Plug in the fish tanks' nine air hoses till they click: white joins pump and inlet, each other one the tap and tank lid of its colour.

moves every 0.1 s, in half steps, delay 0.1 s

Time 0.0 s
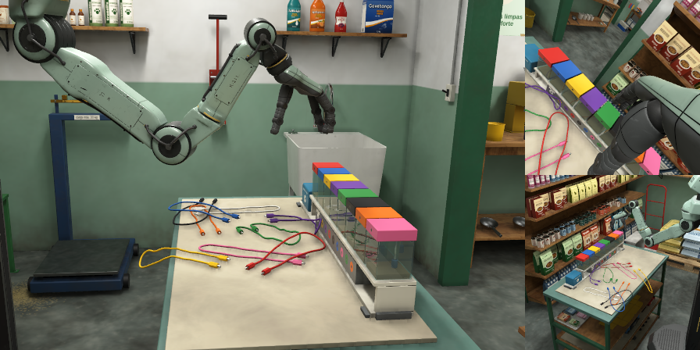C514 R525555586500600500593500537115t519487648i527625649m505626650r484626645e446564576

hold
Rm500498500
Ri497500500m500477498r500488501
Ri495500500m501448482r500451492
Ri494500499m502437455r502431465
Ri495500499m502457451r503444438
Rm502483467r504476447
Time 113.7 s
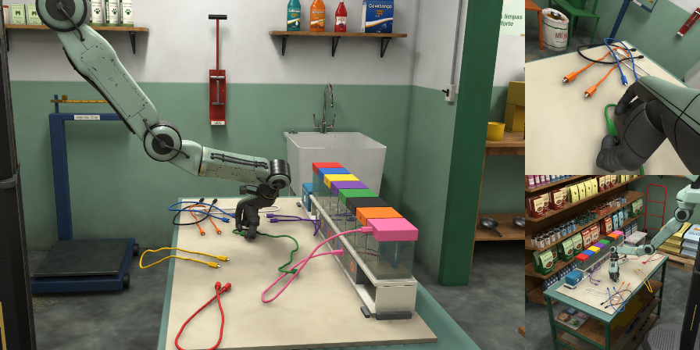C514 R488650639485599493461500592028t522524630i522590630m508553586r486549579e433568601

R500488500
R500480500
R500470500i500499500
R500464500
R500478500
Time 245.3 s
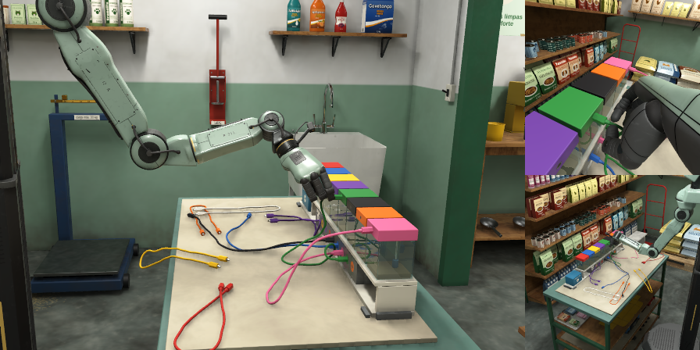C514 R546604588548588504522493403002t522541628i524573630m508552585r486550577e425573599

R480486499m500499504r500499502
R472482503500496503500t500501500i500499500m500500503
R450488521500482510500m500501502
R423498541499466514500i500499500
R408510560498452519500
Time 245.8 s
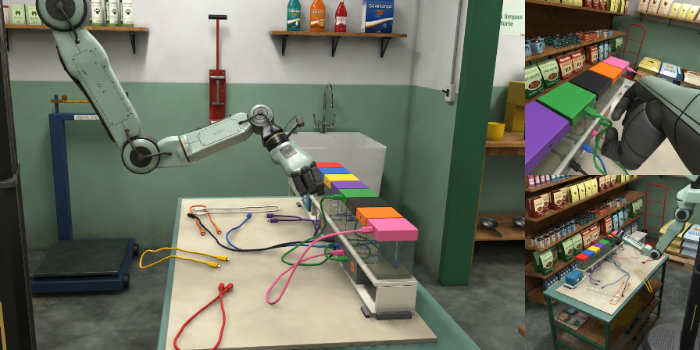C514 R537601591543590508532494405005t522539629i524574630m508552590r487548580e419576598

R404522572498440522500
R409532578499434520500
R412542581502432520500
R413546584505430517500
R413548584506430512500
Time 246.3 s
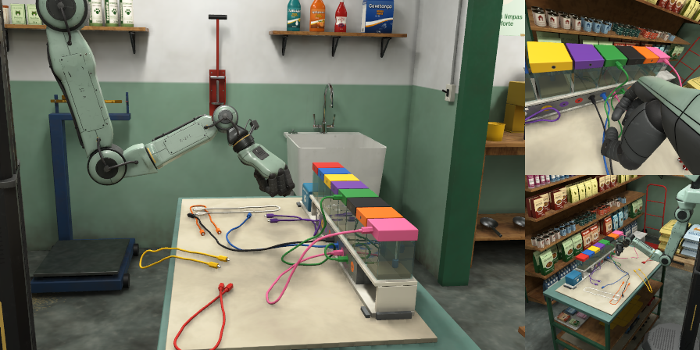C514 R510609612516596525579503439005t522539629i524574630m508552590r487548580e397583594

R411548582507430508500
R409548581509432505500
R408548583513434503500
R408548583514436501500
R408548580517440498500
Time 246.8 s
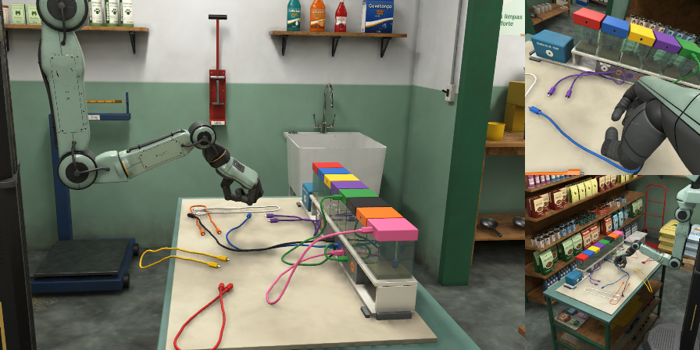C514 R484622635492594533600509499005t522539629i524574630m508552590r487548580e379586590

R406548579521444496500
R406548579523448493500
R406550576523452493500
R416548566521460496500
R434544550518470497500
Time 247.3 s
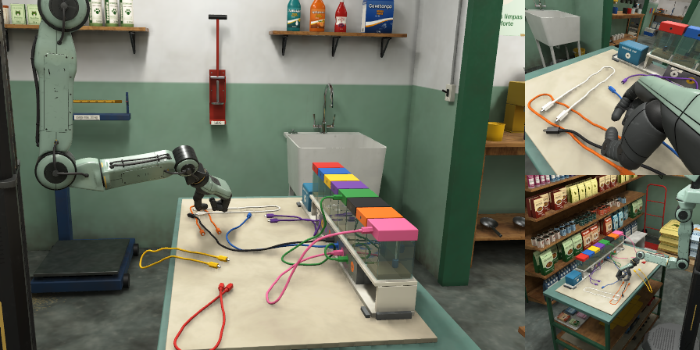C514 R458635657478588541588500548005t522539629i524574630m508552590r487548580e366585586

R459538529511484499500
R480530512506494499500
R495516503
hold
hold
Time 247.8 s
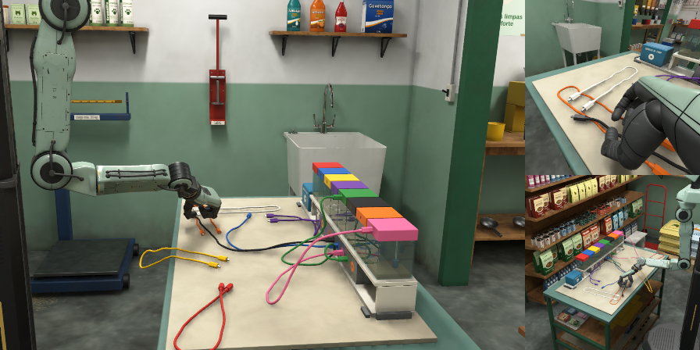C514 R450642663474586545582495557005t522539629i524574630m508552590r487548580e364584584

hold
R492502522498498499500
R487504546497494498500
R485510554495494496500
R484516552495496496500
R487520538497496498500
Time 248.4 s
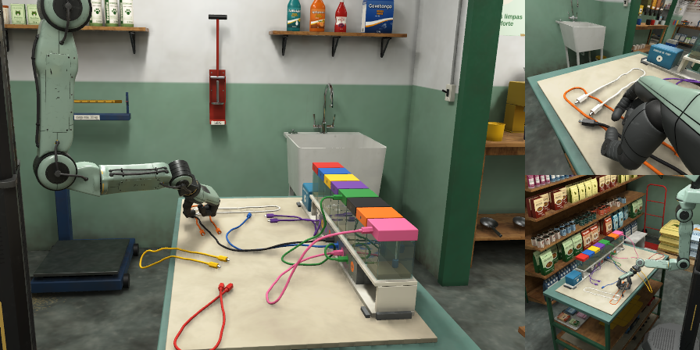C514 R448643671474587542580495560005t522539629i524574630m508552590r487548580e366585584

R493522525
R497520510
R499516502
R500508500500500500500
hold
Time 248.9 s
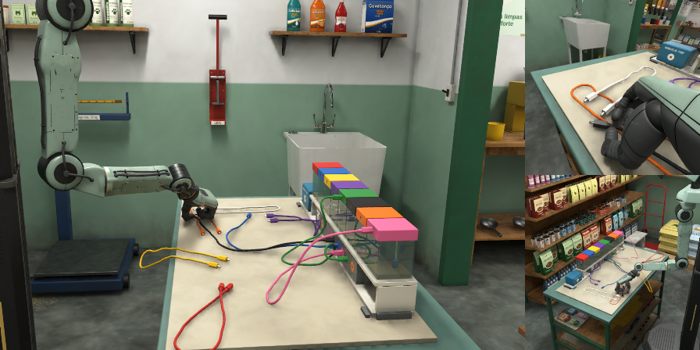C514 R446649677475588540579495562005t522539629i524574630m508552590r487548580e369585584

hold
Rt500501500i500499500
Rt500504500i500495500
hold
Rt500504500i500495500
Rt500503500i500495500
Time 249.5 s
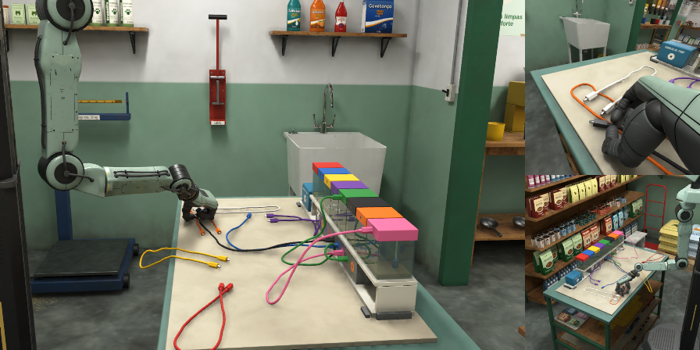C514 R446649677475588540579495562000t522543629i524569631m508552590r487548580e369585584

Rt500503500i501495500
Rt500504500i501495500
Rt500500499i500499499
R500502500t501504497i501495497m500500498r500500499
Rt501505497r500500498
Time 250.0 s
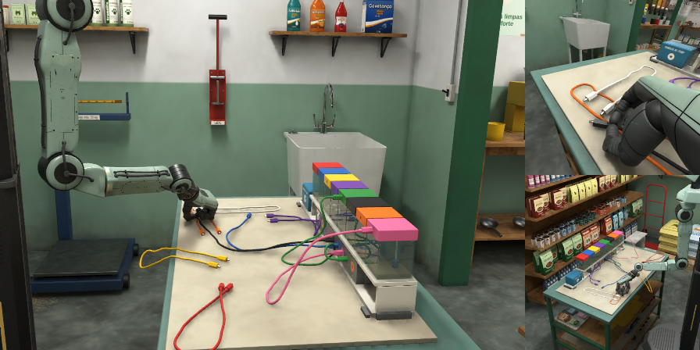C514 R446649676475588540579495562000t522545629i525565631m508553590r487548580e369585584

Rm500500497r500500497
hold
Rt501506498i501494498m500500498
Rt501506497i501494497r500500499
Rt501507497i501493497m500500499
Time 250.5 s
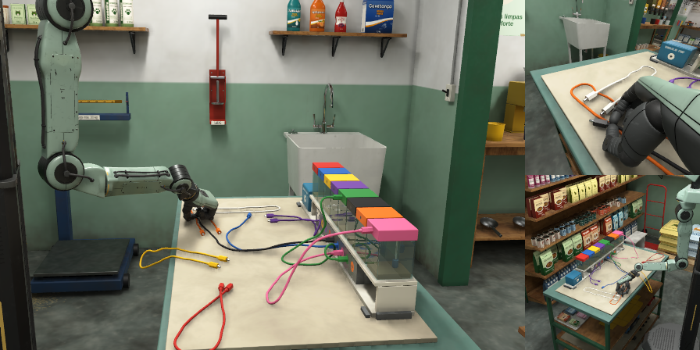C514 R446649676475588540579495562000t522545629i525565631m508553586r487548577e370585585

Rt501508496i501493496m500500499r500501499
Rm500500499r500501499
Rt501509496i501492496m500500499
Rt501509495i501491495m500500499r500500499
Rt501510495m500500499
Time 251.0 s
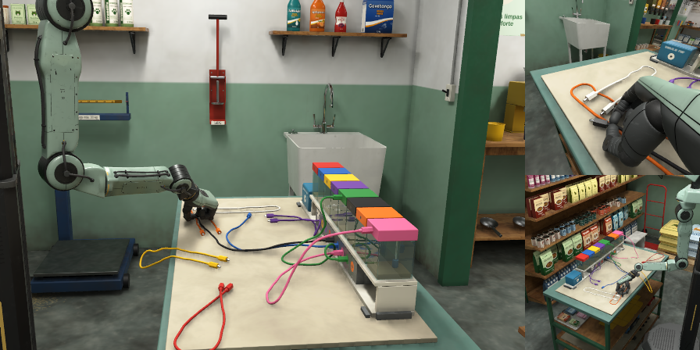C514 R446649677475588540579495562000t522545629i525565631m508553585r487549575e370585585

R498500499i502490495r500500499
R498492499t501511494i502490494m500500499
R500484500t502512494i502489494r500500499
R500470500i502489493m500500499
R500460500t502513493i503488493
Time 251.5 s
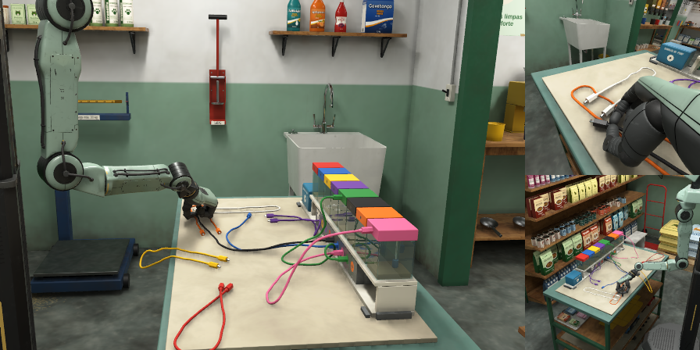C514 R446647676474588540579495562000t522545629i525564631m508553583r487549574e369585584

R500458500t502514493m500500499r500500499
R500462500
R502476501t502515492i503486492
hold
Rt502516491i503485491m500500499
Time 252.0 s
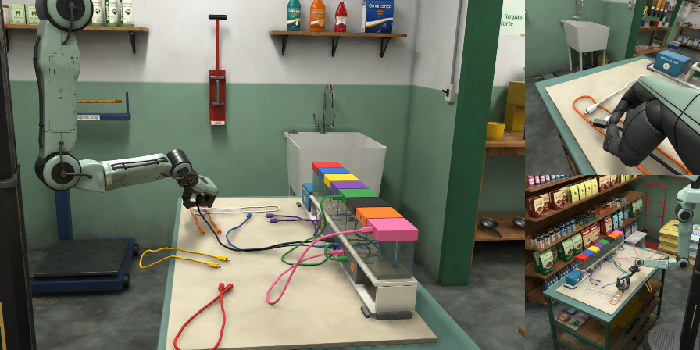C514 R446638676475588540579495562000t522545630i525565631m508553582r487549573e368585583

Rt503517490i504484490r500501499
R500498500
R502488494499502502500t503518489i504483489m500500499
R508476481496504502500
R520460452492512504500t503519488i504482488r500500499
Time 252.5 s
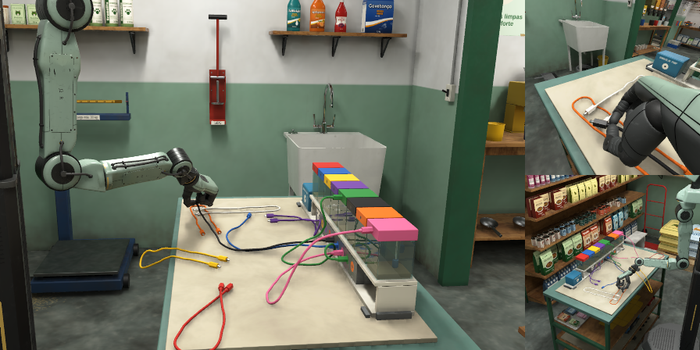C514 R446636675474588539579496561000t522545630i525564632m508553581r487550572e368585584

R531448423487524507500
R536442401481532511500t503520488m500500499
R538440389477538510500t503521487i504481487
R538440385477544507500
R540440383479550504500t504522486i505480486m500500499r500500499
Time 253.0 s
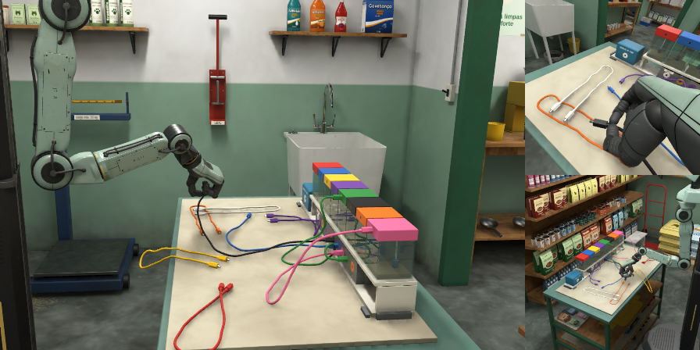C514 R455621651478592533593509536000t522545630i525564632m508553580r487550571e364585584

R541442384480556502500
R544444384480560499500t504523485i505479485
R551448385483564496500
R559454388487568494500
R569462391492570491500t504524484i505478484m500501499r500501499
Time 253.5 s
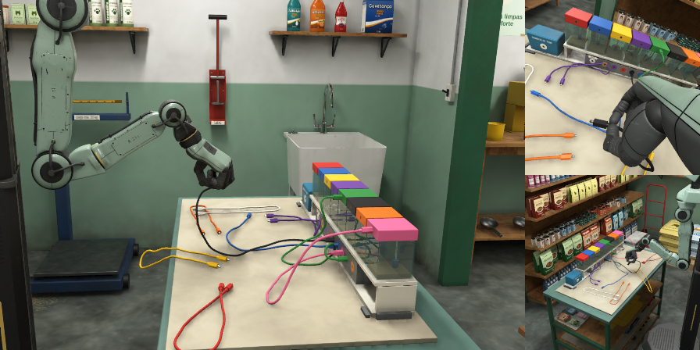C514 R469606618496596526597510479000t522546630i525564632m508553579r487550570e364585586

R578470396494572488500
R587480401497570485500t504525484i505477483
R598488409499566482500t505526483i506476482m500500499
R605498417499564482500
R611504425499560479500t505527482i506475481r500500499
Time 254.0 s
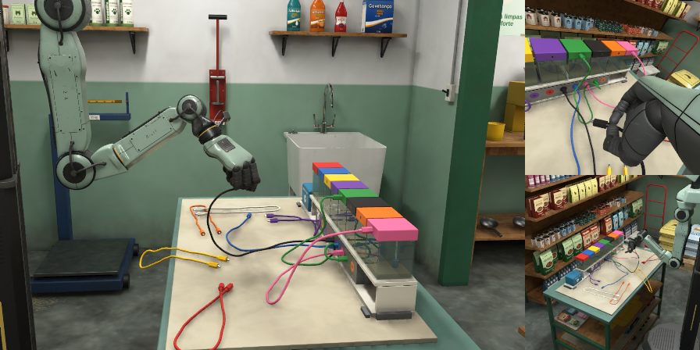C514 R494600591523595520565500424000t522546630i525565632m508554578r487551569e379586590

R616508432500552477500
R617512437500546477500t505528481i506474480m500500499
R617514440500542477500
R613512445502538476500t505529480i506473479
R606510451502530478500
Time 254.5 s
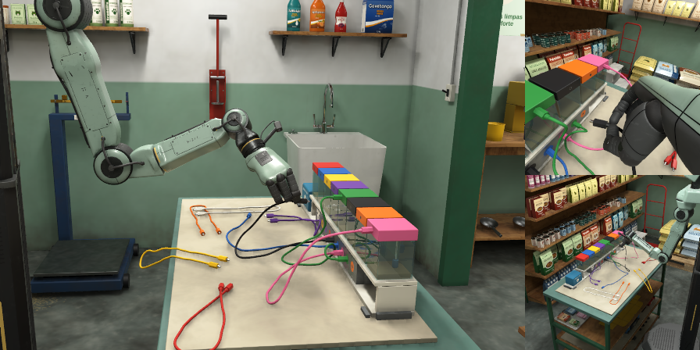C514 R526602573548588506524494403000t522546630i525565632m508554577r487551568e403582592

R592508461501522483500t506530478i507472477m500500499r500500499
R569504478502514488500
R543500494499506494500
R520498501
hold
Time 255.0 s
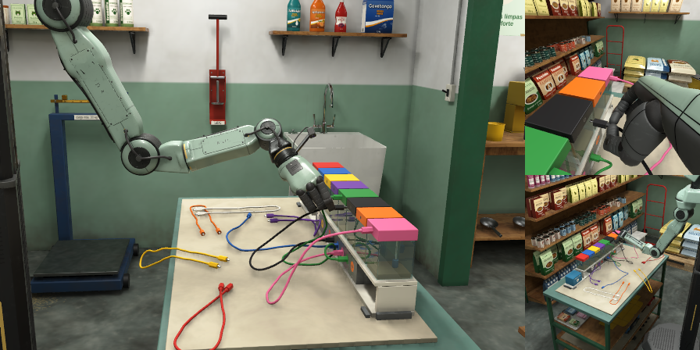C514 R546604565557582499509493401000t522546630i525565632m509554576r487551568e422575592

hold
hold
hold
hold
hold
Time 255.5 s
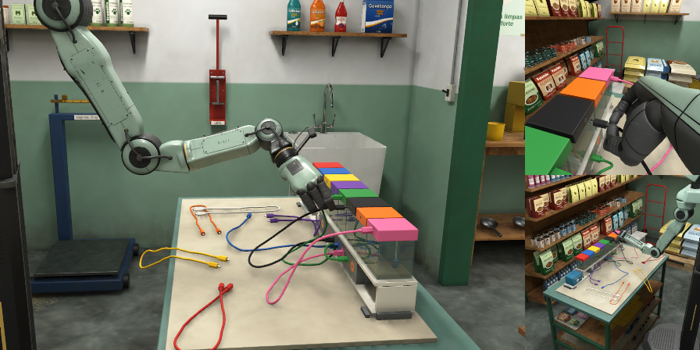C514 R546604565557582499509493401000t522546630i525565632m509554576r487551568e422575592

hold
hold
hold
hold
hold
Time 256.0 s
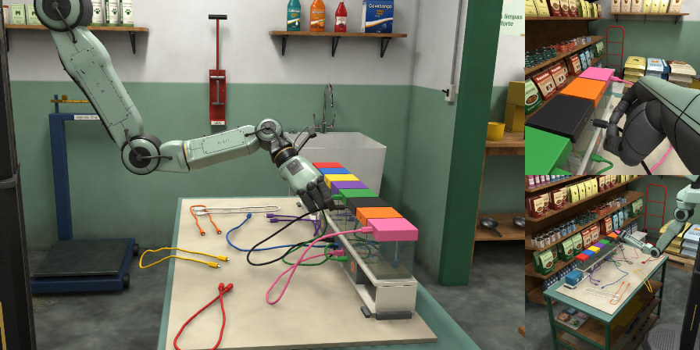C514 R546604565557582499509493401000t522546630i525565632m509554576r487551568e422575592

hold
hold
R507500501
R513498503
R515498504
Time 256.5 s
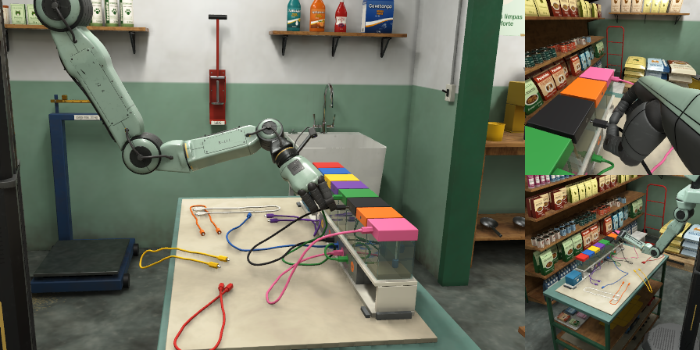C514 R547603566557582499509493401000t522546630i525565632m509554576r487551568e423575592

R512500502
R509498502
hold
hold
hold
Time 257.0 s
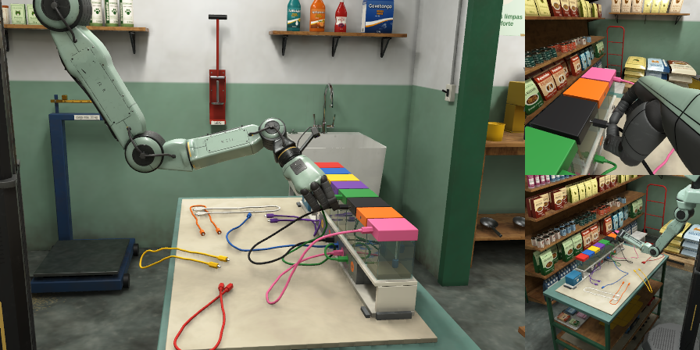C514 R548603566557582499508493401000t522546630i525565632m509554576r487551568e425574592

hold
hold
R531494507
R550488512
R538490510501500498500
R519500505
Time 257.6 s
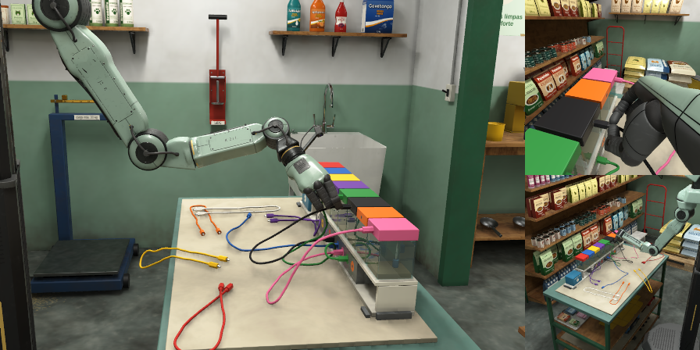C514 R551602566557582499508493401000t520546630i525565632m509554576r487551568e428572592

R503508502
R496506502
R502502501
hold
hold
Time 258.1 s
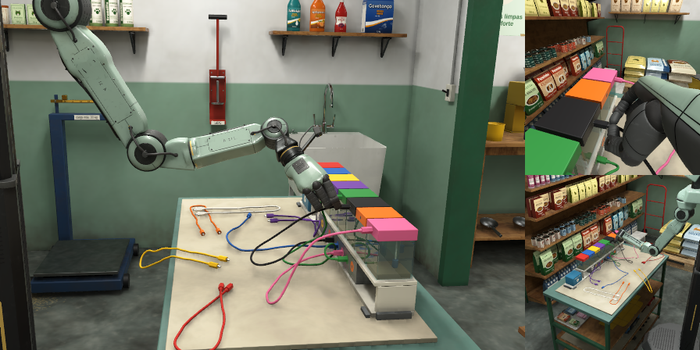C514 R550603566557582499508493401000t520546630i525565632m509554576r487551568e426573592

hold
hold
hold
hold
R516500505
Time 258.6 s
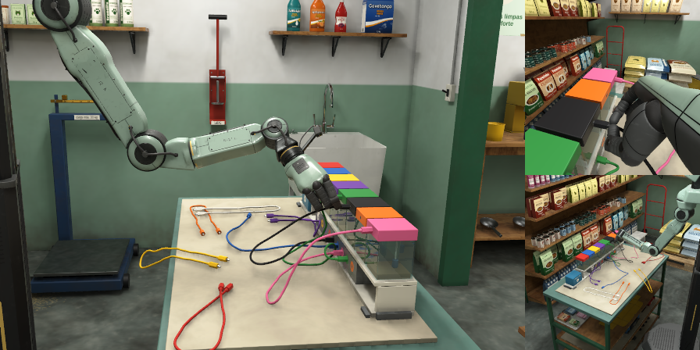C514 R550603566557582499508493401000t520546630i525565632m509554576r487551568e426573592

R532498508
R547496512
R534500509
R507506503
R492508501
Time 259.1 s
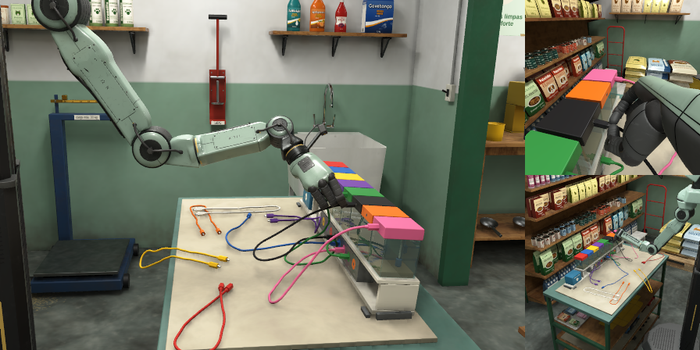C514 R553602567557582499508493401000t520546630i525565632m509554576r487551568e430571593

R493504499
R502500501
hold
hold
hold
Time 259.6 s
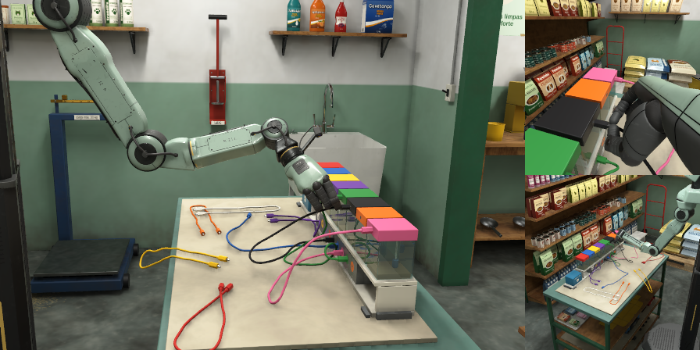C514 R550603566557582499508493401000t520546630i525565632m509554576r487551568e426573592

hold
hold
hold
R522498508
R532496511
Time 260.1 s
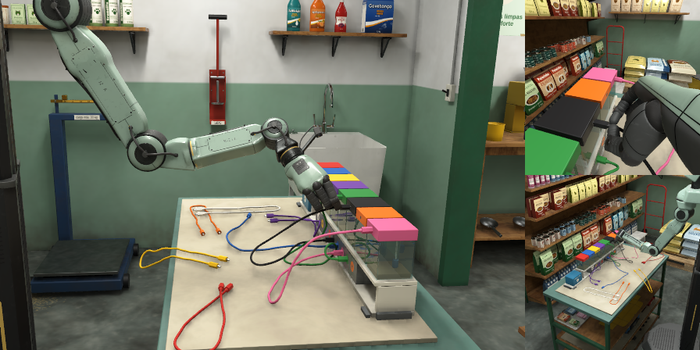C514 R550603566557582499508493401000t520546630i525565632m509554576r487551568e426573592

R541496513
R543498514
R534500512
hold
R518506509
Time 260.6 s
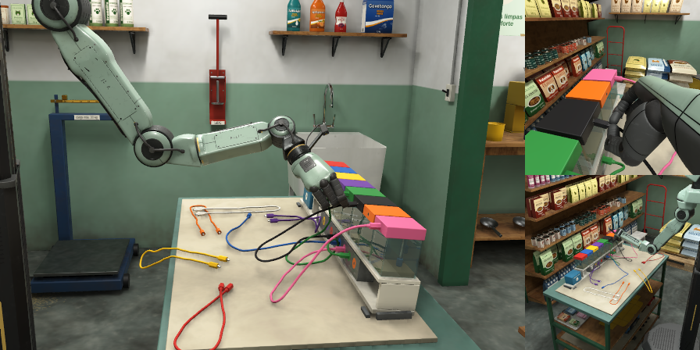C514 R554602567557582499507493401000t520546630i525565632m509554576r487551568e431570593

hold
hold
hold
hold
hold
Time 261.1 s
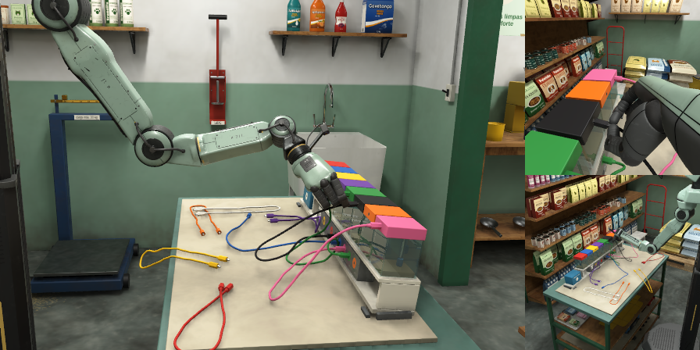C514 R554602567557582499507493400000t520546630i525565632m509554576r487551568e431570593

hold
hold
hold
hold
R511506509
R503506505
